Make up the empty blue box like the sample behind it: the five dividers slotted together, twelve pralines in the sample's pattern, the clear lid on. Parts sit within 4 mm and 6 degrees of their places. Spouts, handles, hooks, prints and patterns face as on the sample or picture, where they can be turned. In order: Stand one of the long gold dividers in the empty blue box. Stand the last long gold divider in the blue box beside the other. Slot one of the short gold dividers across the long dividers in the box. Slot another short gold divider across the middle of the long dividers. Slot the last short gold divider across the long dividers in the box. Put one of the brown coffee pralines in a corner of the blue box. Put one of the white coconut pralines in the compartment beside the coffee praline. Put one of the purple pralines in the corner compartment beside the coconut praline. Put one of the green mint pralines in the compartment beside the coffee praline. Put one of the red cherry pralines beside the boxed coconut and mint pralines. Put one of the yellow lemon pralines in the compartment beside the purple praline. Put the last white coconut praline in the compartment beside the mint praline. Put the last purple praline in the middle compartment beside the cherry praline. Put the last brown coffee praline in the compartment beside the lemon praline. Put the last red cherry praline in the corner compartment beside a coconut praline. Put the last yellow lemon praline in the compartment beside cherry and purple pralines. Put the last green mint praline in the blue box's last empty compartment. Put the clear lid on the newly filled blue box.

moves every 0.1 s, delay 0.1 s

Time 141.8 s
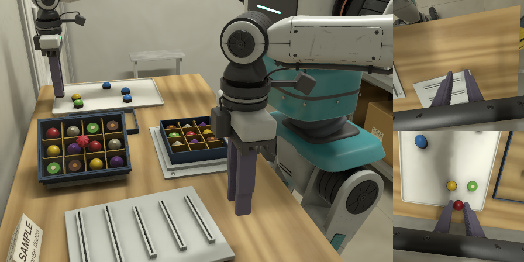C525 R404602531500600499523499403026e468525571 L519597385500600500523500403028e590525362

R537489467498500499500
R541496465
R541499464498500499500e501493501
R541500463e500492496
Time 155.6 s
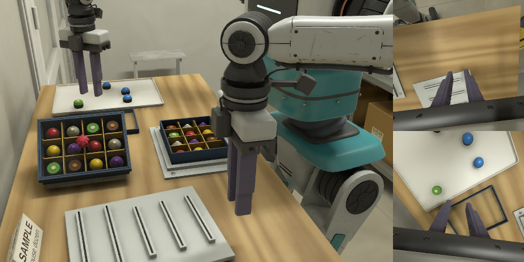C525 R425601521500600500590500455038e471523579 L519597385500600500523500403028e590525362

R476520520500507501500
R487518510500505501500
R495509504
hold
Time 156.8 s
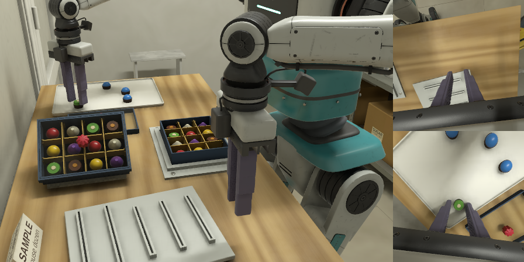C525 R416611529500600500585500447038e470528578 L519597385500600500523500403028e590525362

R500500500500500500497
R500500500500500500496
hold
hold
R500500500500500500497
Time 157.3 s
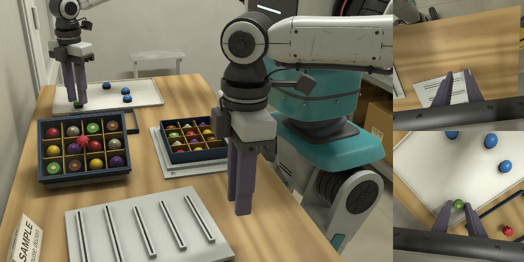C525 R416611529500600500585500447034e470528578 L519597385500600500523500403028e590525362

hold
R500500500500500500497
hold
R500500500500500500497
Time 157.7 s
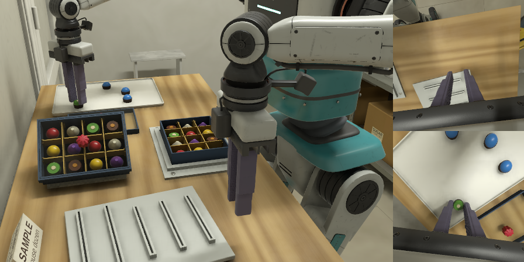C525 R416611529500600500585500447028e470528578 L519597385500600500523500403028e590525362

hold
R500497499
R502485498500501500500e501489500
R506473496500503500500
R517470488499506500500
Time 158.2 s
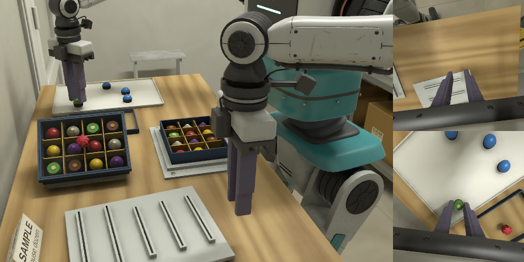C525 R416608528500600500585500447026e470526578 L519597385500600500523500403028e590525362

R528474479499508499500
R537483473499509498500
R541492470499509498500
R543498469498509499500e501493499
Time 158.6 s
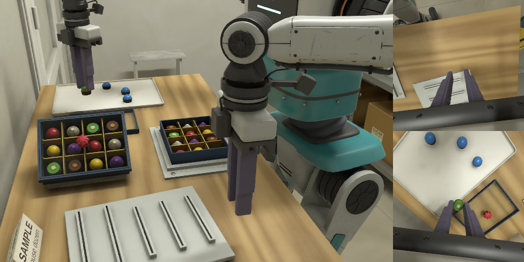C525 R429597518501600498577498436026e472521580 L519597385500600500523500403028e590525362

R544500468498509499500
R544500468498510498500
R543500468498510498500
R543500468498510498500e496494484
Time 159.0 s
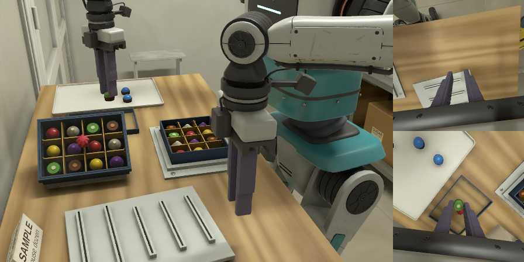C525 R446597506501600496569496427026e472519578 L519597385500600500523500403028e590525362

R544500468499510498500e496491481
R544500468499509498500
R543500468498509499500
R543500468498510499500
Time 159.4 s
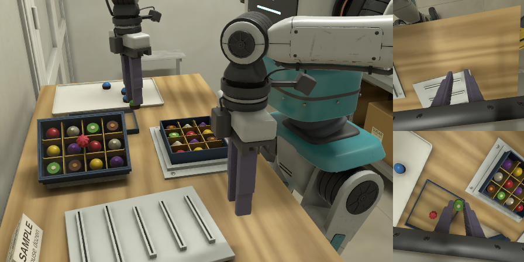C525 R467597490502600494556494417026e469515567 L519597385500600500523500403028e590525362

R544500468498510498500
R544500467498509498500e499491465
R543500468498509498500
R543500469498510499500
